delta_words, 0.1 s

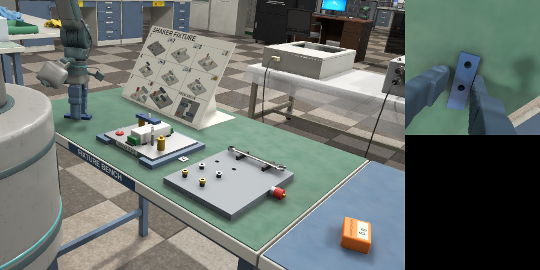R -376 437 1127, -1 99 -15, -7 -15 -99, 34. Base. Camera 450, 3 39 92, 100 -7 0

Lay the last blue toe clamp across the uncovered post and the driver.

R down 3 tipaway 0 open 1 B500500500
